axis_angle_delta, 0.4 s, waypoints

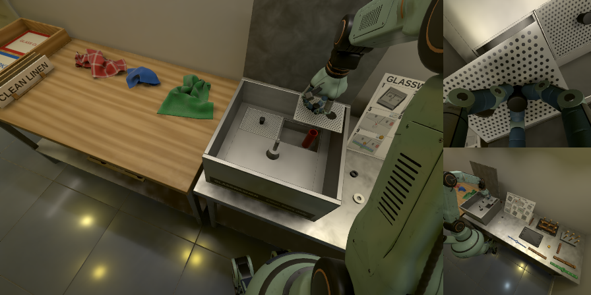R 467 -168 223, 5 -3 -100, 100 0 5, 10, tips 0 -13 144, 12 7 144, -11 7 144. Base. Head -8 58. Camera 41 200 736, 52 -7 -85, -14 -99 0

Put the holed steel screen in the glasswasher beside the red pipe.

position: 1.2 1.2 -6.1; rotation: 0.45 0.89 -0.05 3.4; gripper: 4.8; thumb: 0.0 3.8 -3.3; index: -4.2 -2.6 -5.0; middle: 4.2 -2.5 -5.2
base: 0.0 0.0 0.0
